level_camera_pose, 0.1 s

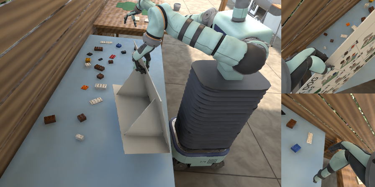R -36 541 1484, 0 100 0, -88 0 48, 81, tips 13 -10 103, 18 89 104, 3 90 105. L 52 390 604, 36 93 7, 91 -37 18, 0, tips 13 -34 104, 18 -44 105, 3 -44 105. Base. Camera 1448, 6 65 76, 100 -9 0
R491635621500600500412500548081t500500500i500500500m500500500 L513598401536593507591463518000t500500500i500500500m500500500 B500500500

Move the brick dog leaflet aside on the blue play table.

L513599399534593510589464528000t502473486i498516492m501511494
